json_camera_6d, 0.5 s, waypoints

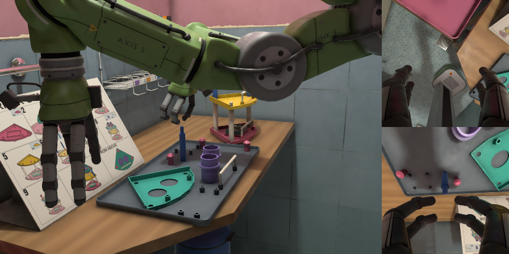R -48 -19 1108, -23 90 38, -42 26 -87, 32, tips 18 -24 130, 18 24 131, -18 24 131, -18 -23 130. L -175 73 556, 4 96 27, -10 -27 96, 126, tips 18 74 147, 18 -74 147, -18 -74 147, -18 74 147. Base. Camera 409, -4 -96 -27
{"right": {"position": [-0.048, -0.019, 1.108], "rotation": [0.879, 0.361, -0.312, -0.416, 0.257, -0.872], "gripper": 0.032, "thumb": [0.018, -0.024, 0.130], "index": [0.018, 0.024, 0.131], "middle": [-0.018, 0.024, 0.131], "ring": [-0.018, -0.023, 0.130]}, "left": {"position": [-0.175, 0.073, 0.556], "rotation": [-0.994, 0.061, -0.087, -0.100, -0.267, 0.959], "gripper": 0.126, "thumb": [0.018, 0.074, 0.147], "index": [0.018, -0.074, 0.147], "middle": [-0.018, -0.074, 0.147], "ring": [-0.018, 0.074, 0.147]}, "base": [0.000, 0.000, 0.000]}

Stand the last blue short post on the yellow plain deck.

{"right": {"position": [-0.045, 0.033, 1.122], "rotation": [0.883, 0.359, -0.302, -0.406, 0.264, -0.875], "gripper": 0.032, "thumb": [0.018, -0.024, 0.130], "index": [0.018, 0.024, 0.130], "middle": [-0.018, 0.023, 0.131], "ring": [-0.018, -0.024, 0.131]}, "left": {"position": [-0.174, 0.073, 0.556], "rotation": [-0.994, 0.062, -0.087, -0.100, -0.266, 0.959], "gripper": 0.126, "thumb": [0.018, 0.074, 0.147], "index": [0.018, -0.074, 0.147], "middle": [-0.018, -0.074, 0.147], "ring": [-0.018, 0.074, 0.147]}, "base": [0.000, 0.000, 0.000]}
